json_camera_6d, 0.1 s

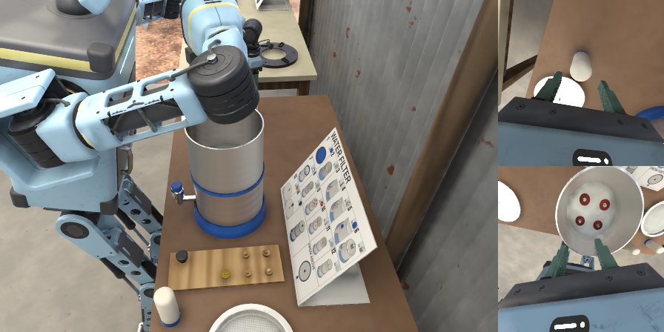R -102 -199 959, 0 72 70, 50 60 -63, 50. L 9 -332 1496, 0 72 69, 35 65 -68, 68. Base. Camera 962, -1 -72 -69
{"right": {"position": [-0.102, -0.199, 0.959], "rotation": [0.869, -0.347, 0.353, 0.495, 0.603, -0.625], "gripper": 0.050}, "left": {"position": [0.009, -0.332, 1.496], "rotation": [0.939, -0.241, 0.247, 0.345, 0.651, -0.676], "gripper": 0.068}, "base": [0.000, 0.000, 0.000]}

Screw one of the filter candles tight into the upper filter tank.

{"right": {"position": [-0.102, -0.199, 0.959], "rotation": [0.869, -0.347, 0.353, 0.495, 0.603, -0.625], "gripper": 0.050}, "left": {"position": [0.010, -0.329, 1.500], "rotation": [0.938, -0.246, 0.243, 0.346, 0.653, -0.674], "gripper": 0.068}, "base": [0.000, 0.000, 0.000]}
